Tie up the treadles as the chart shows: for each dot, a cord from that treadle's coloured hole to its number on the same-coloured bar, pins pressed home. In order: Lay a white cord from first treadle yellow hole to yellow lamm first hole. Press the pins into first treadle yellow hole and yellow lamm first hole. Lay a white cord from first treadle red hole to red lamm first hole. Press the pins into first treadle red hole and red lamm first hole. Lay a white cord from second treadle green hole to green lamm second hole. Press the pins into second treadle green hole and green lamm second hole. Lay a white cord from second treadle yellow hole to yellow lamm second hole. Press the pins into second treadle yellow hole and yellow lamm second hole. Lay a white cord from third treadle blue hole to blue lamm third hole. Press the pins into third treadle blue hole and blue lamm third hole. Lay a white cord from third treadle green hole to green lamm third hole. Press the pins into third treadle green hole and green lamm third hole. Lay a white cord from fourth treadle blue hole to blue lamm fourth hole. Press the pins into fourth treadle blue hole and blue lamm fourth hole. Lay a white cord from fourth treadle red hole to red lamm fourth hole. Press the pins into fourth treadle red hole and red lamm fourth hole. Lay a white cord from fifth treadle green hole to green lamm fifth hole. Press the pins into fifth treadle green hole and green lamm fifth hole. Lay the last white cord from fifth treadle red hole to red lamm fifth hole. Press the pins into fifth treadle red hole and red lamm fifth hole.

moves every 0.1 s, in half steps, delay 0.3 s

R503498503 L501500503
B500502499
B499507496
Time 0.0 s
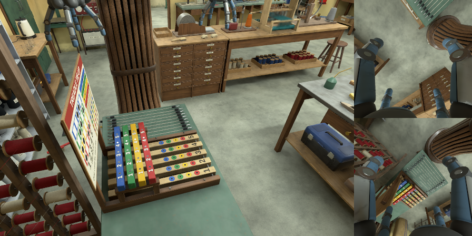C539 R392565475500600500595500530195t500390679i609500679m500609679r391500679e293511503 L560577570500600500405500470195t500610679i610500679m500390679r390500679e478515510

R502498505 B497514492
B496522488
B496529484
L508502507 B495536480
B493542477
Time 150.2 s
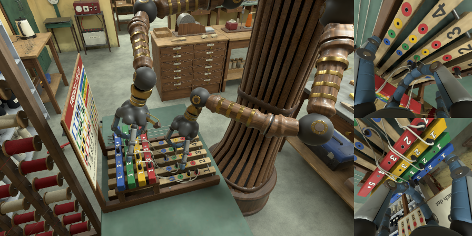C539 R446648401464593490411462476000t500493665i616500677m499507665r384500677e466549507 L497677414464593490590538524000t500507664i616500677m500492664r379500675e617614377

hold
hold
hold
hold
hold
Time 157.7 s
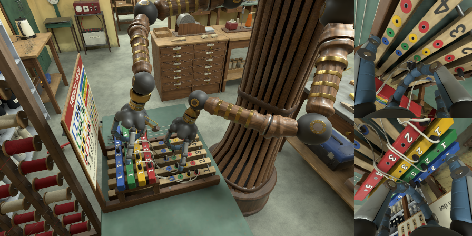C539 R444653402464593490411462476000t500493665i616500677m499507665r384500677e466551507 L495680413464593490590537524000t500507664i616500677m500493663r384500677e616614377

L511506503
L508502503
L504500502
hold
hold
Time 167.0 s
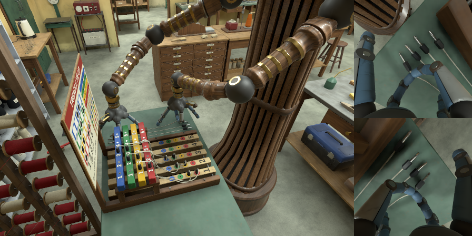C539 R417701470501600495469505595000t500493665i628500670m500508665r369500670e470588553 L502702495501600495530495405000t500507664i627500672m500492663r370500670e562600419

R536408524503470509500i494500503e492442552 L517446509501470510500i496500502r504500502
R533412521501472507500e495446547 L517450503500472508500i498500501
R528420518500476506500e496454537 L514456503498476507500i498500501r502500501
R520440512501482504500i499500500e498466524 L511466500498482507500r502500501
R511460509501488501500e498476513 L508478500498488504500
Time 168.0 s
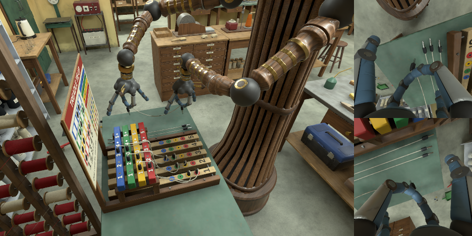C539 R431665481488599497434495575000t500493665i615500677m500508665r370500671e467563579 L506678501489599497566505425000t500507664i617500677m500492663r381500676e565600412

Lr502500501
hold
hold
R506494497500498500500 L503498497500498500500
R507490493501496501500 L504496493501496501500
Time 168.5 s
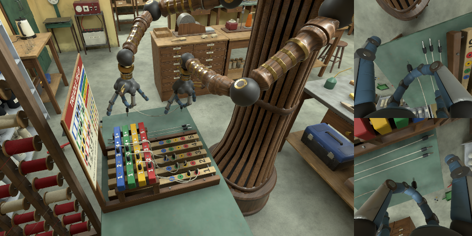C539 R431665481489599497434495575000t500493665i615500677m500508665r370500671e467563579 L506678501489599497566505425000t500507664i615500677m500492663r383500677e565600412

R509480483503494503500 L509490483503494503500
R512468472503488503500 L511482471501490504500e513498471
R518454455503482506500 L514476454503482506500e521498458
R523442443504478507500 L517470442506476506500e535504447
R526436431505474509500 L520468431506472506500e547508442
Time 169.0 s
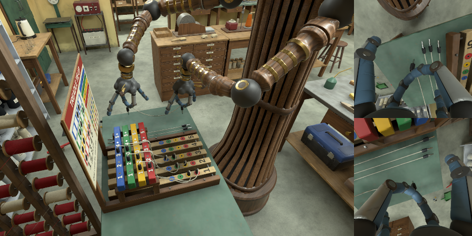C539 R432663479488599497432494573000t500493665i615500677m500508665r370500671e466562577 L506677499488599498568506427000t500507664i615500677m500492663r384500677e566600410

R526436423505470509500 L522468421504470507500e552508439
R526446417507470507500 L519474416505470509500e561510436
R522458413507470507500 L516480410505470509500e567510437
R521470406505470509500 L515486403504470507500
R521478403504470510500e495486405 L514490398504470507500
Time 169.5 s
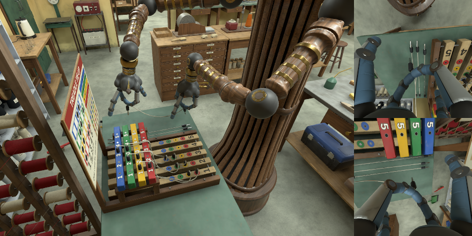C539 R437648462482598498417486555000t500493665i615500677m500508665r370500671e461552564 L510670482482598499583514445000t500507664i615500677m500492663r384500677e578602395

R518484403504468510500e500488404 L511496398505470509500
R515490406505468509500e504490405 L507500400505470509500
R509496417505470509500 L492504408504468507500
R500500428504470510500 L472508419503468509500e540508487
R491508445504470510500 L452518435504470510500e518508502
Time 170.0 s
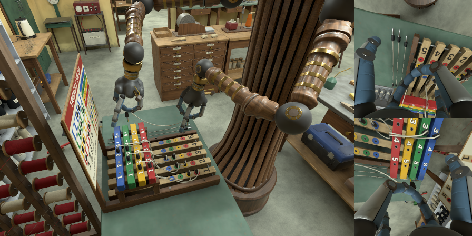C539 R441641436475597497407477527000t500493665i615500677m500508665r370500671e459546540 L513666455475597498593524472000t500507664i615500677m500492663r384500677e600605378

R484514460504470510500 L435524449505470509500e498514516
R478518471504470510500 L425528459505470509500e480516525
R476520478503472509500 L420530466503472509500e470512529
R479518484504476507500 L430526473503476509500e467510529
R483512488503482506500 L444518482503482509500e473506523
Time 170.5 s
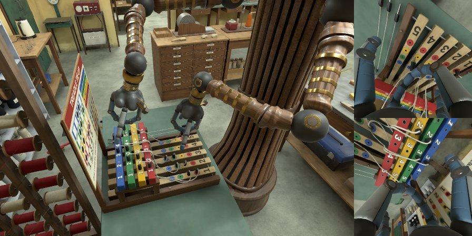C539 R440642417468595495405468498000t500493665i615500677m500508665r370500671e461545522 L503670433468595495595532502000t500507664i615500677m500492663r384500677e609609376

R492508491501488504500 L464512488501488507500
R499504496500492503500 L480506494500492506500
L492502500
hold
hold
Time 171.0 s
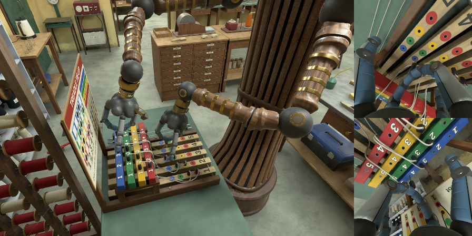C539 R434647413464593491410463477000t500493665i615500677m500508665r370500671e462547518 L485677426465593491590536523000t500507664i615500677m500492663r384500677e602611382

hold
hold
hold
R503498503
hold
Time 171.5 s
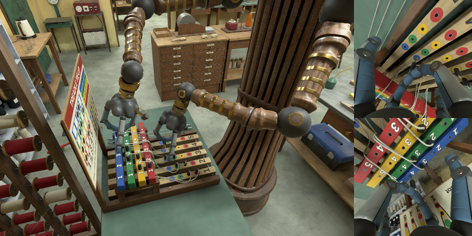C539 R434647412464593490410463476000t500493665i615500677m500508665r370500671e462547518 L484678426464593490589538524000t500507664i615500677m500492663r384500677e601612383

hold
hold
hold
hold
hold
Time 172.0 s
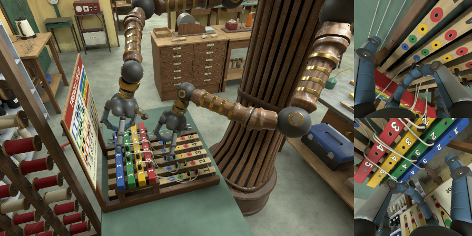C539 R433647413464593490410463476000t500493665i615500677m500508665r370500671e462547519 L484678426464593490589538524000t500507664i615500677m500492663r384500677e601612383

hold
hold
hold
hold
hold
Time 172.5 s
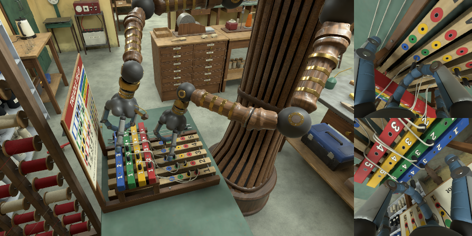C539 R433647413464593490410463476000t500493665i615500677m500508665r370500671e462547519 L484678426464593490589538524000t500507664i615500677m500492663r384500677e601612383

hold
hold
hold
hold
hold
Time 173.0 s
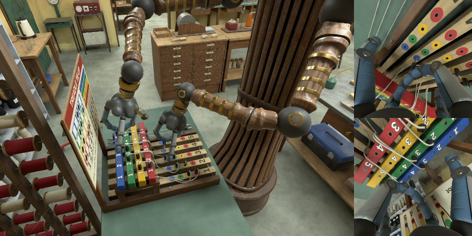C539 R433647413464593490410463476000t500493665i615500677m500508665r370500671e462547519 L484678426464593490589538524000t500507664i615500677m500492663r384500677e601612383

hold
hold
hold
hold
hold
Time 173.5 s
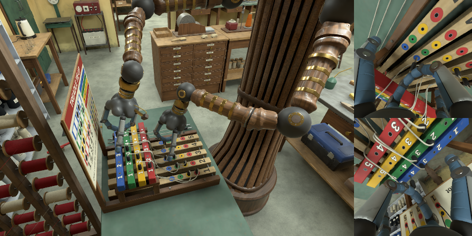C539 R433647413464593490410463476000t500493665i615500677m500508665r370500671e462547519 L484678426464593490589538524000t500507664i615500677m500492663r384500677e601612383

hold
hold
hold
hold
hold
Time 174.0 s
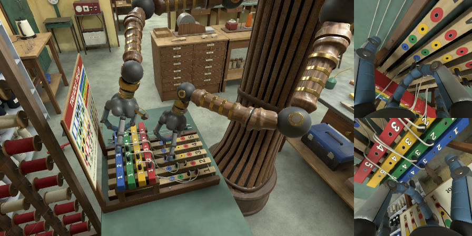C539 R433647413464593490410463476000t500493665i615500677m500508665r370500671e462547519 L484678426464593490589538524000t500507664i615500677m500492663r384500677e601612383

hold
hold
hold
hold
hold
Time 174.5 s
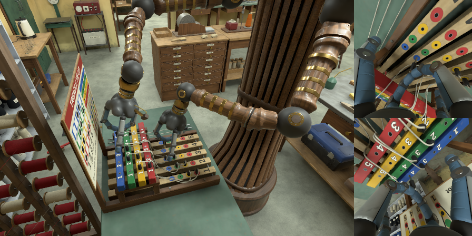C539 R433647413464593490410463476000t500493665i615500677m500508665r370500671e462547519 L484678426464593490589538524000t500507664i615500677m500492663r384500677e601612383

hold
hold
hold
hold
hold
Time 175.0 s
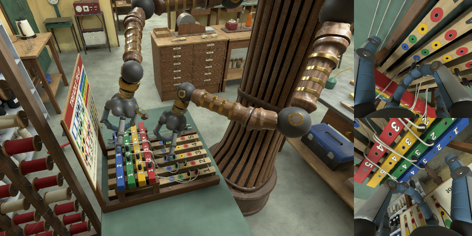C539 R433647413464593490410463476000t500493665i615500677m500508665r370500671e462547519 L484678426464593490589538524000t500507664i615500677m500492663r384500677e601612383

hold
hold
hold
hold
R501500501 L501500499
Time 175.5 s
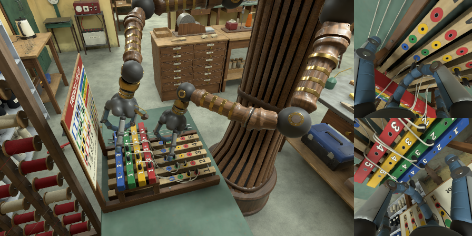C539 R433647413464593490410463476000t500493665i615500677m500508665r370500671e462547519 L484678426464593490589538524000t500507664i615500677m500492663r384500677e601612383

R499504501 L500502497
R496506504 L497506494
R494508506 L496508493
R493508504 L496508496
R494508503 L496508496
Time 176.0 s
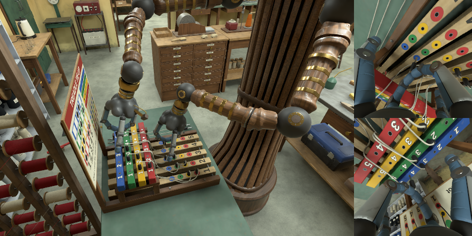C539 R433648413464593490410463476000t500493665i615500677m500508665r370500671e462548519 L483678425464593490589538524000t500507664i615500677m500492663r384500677e601612383

R494508503 L496510493
R497510503 L497510494
R504508499 L506508500
R510506493 L513508505
R509502495 L513508505
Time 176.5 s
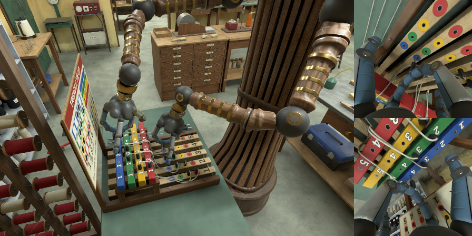C539 R430651414464593490410463476000t500493665i615500677m500508665r370500671e462550519 L481681424464593490590538524000t500507664i615500677m500492663r384500677e601612384

R506500497
hold
hold
hold
hold
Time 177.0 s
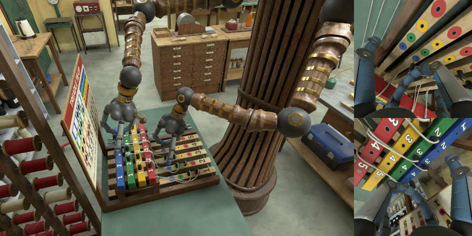C539 R431653413464593490410463476000t500493665i615500677m500508665r370500671e462551518 L482682424463592490589538524000t500507663i615500677m500492663r384500677e602613384

hold
hold
L503496503
L504486504
L506476506e493488493
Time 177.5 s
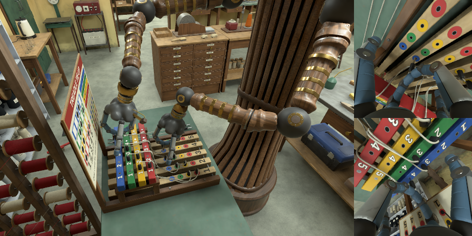C539 R431653413464593490410463476000t500493665i615500677m500508665r370500671e462551518 L482682424463592490589538524000t500507663i615500677m500492663r384500677e602613384

L510472507
R504496502 L511480509
L510492507
L507498504
hold
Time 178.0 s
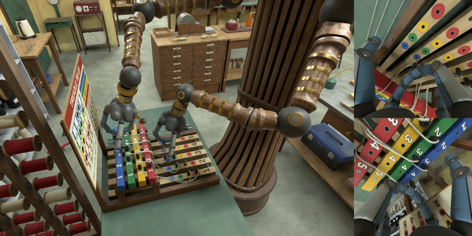C539 R431653413464593490410463476000t500493665i615500677m500508665r370500671e462551518 L483678425464593490589538524000t500507664i615500677m500492663r384500677e601611383

hold
hold
hold
hold
hold
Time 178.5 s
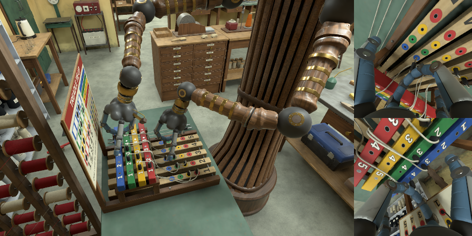C539 R431653413464593490410463476000t500493665i615500677m500508665r370500671e462551518 L484677426464593490589538524000t500507664i615500677m500492663r384500677e602611383

hold
hold
hold
hold
hold
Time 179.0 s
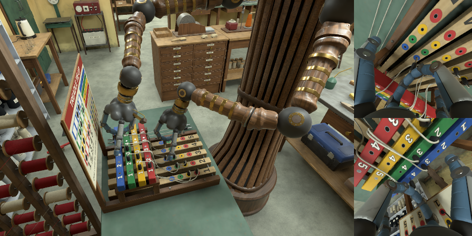C539 R431653413464593490410463476000t500493665i615500677m500508665r370500671e462551518 L484677426464593490589538524000t500507664i615500677m500492663r384500677e602611383

hold
hold
hold
hold
hold
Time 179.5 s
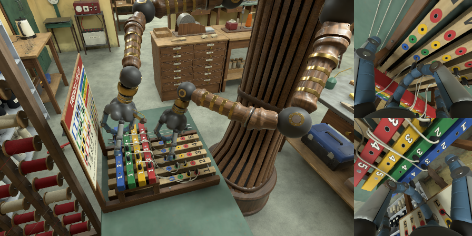C539 R431653413464593490410463476000t500493665i615500677m500508665r370500671e462551518 L484677426464593490589538524000t500507664i615500677m500492663r384500677e602611383

hold
hold
hold
hold
hold
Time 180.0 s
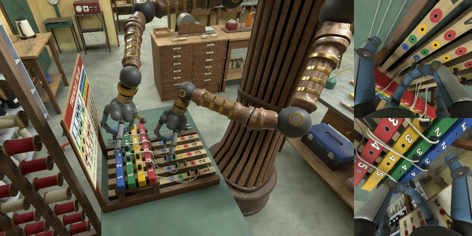C539 R431653413464593490410463476000t500493665i615500677m500508665r370500671e462551518 L484677426464593490589538524000t500507664i615500677m500492663r384500677e602611383

hold
hold
hold
hold
hold
